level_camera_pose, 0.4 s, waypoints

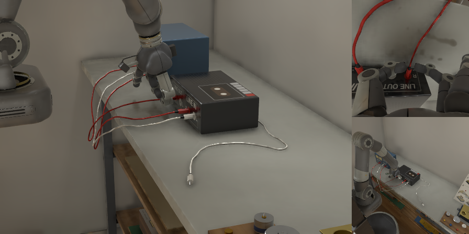R -43 537 1577, 15 97 18, -40 -10 91, 17, tips 0 -21 158, 30 124 157, 0 19 160, -30 124 157. Base. Camera 571, 0 35 94, 100 1 0
R489634644515597518460490591017t500500500i500500500m500500500r500500500 B500500500

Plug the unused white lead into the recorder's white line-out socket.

R489630643515597518461489592019t500499500m500502500
